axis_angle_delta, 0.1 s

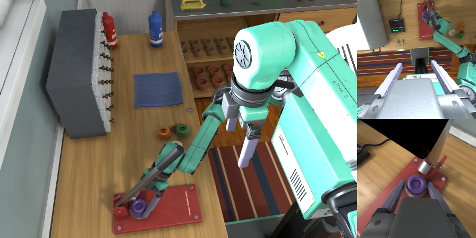R 570 -71 40, 53 34 -77, 54 -84 0, 63. L 332 25 502, 0 2 -100, 1 -100 -2, 80. Camera 500 342 984, -10 -63 -77, -99 14 0

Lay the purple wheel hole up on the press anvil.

right position: -0.2 -0.2 0.3; rotation: -0.86 0.13 -0.49 0.1
left position: 0.0 0.0 0.0
